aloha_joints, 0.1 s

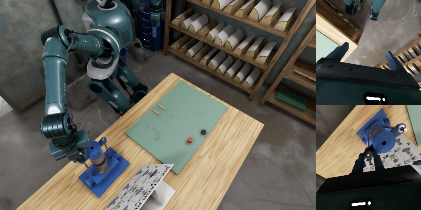R joints 6 133 -69 65 -22 73 166, 140 -743 267, 0 0 -100, 81 59 0, 27. L joints 110 36 -78 130 -62 97 -82, 271 98 273, 0 0 -100, 0 100 0, 110. Torso joints 388. Base. Camera 443 -971 937, -8 60 -79, 99 16 2
[1.920, 0.623, -1.365, 2.277, -1.085, 1.685, -1.429, 1.00, 0.105, 2.327, -1.199, 1.128, -0.382, 1.279, 2.900, 0.24, 0.388, 0.000, 0.000, 0.000]

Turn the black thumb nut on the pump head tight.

[1.920, 0.623, -1.365, 2.278, -1.085, 1.685, -1.429, 1.00, 0.129, 2.320, -1.189, 1.127, -0.415, 1.287, 2.790, 0.38, 0.388, 0.000, 0.000, 0.000]
